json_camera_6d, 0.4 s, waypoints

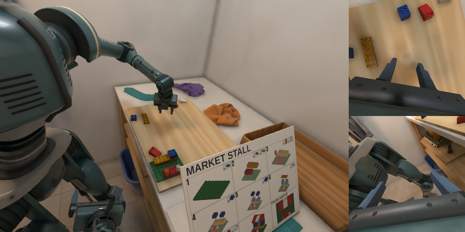R -239 245 512, -45 -14 88, 86 18 47, 110. L -44 -25 868, -2 54 84, 99 10 -4, 49. Base. Camera 1361, 8 -82 -57
{"right": {"position": [-0.239, 0.245, 0.512], "rotation": [0.227, -0.973, -0.036, 0.863, 0.183, 0.471], "gripper": 0.110}, "left": {"position": [-0.044, -0.025, 0.868], "rotation": [0.099, -0.836, 0.539, 0.995, 0.095, -0.036], "gripper": 0.049}, "base": [0.000, 0.000, 0.000]}

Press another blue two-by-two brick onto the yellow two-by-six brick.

{"right": {"position": [-0.239, 0.245, 0.512], "rotation": [0.227, -0.973, -0.036, 0.863, 0.183, 0.471], "gripper": 0.110}, "left": {"position": [-0.062, -0.084, 0.965], "rotation": [-0.322, -0.822, 0.469, 0.924, -0.165, 0.345], "gripper": 0.049}, "base": [0.000, 0.000, 0.000]}
